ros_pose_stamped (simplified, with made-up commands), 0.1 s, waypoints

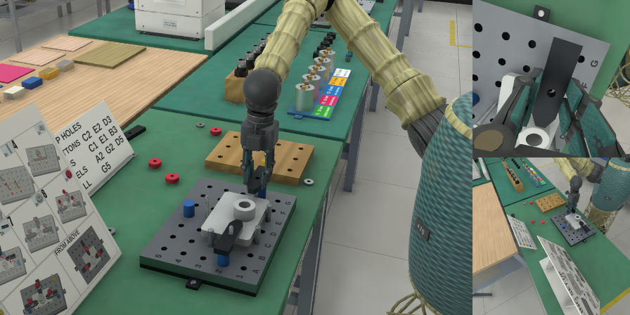R 528 -230 125, -1 -1 -100, -88 47 0, 33. Base. Camera 788 909 815, -16 -86 -48, -99 16 3
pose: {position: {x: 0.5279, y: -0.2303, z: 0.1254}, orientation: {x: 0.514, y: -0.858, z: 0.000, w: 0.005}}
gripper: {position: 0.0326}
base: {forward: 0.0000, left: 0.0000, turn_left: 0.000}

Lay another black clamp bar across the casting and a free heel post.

pose: {position: {x: 0.5312, y: -0.2278, z: 0.1250}, orientation: {x: 0.514, y: -0.858, z: 0.001, w: 0.005}}
gripper: {position: 0.0248}
base: {forward: 0.0001, left: 0.0000, turn_left: 0.000}
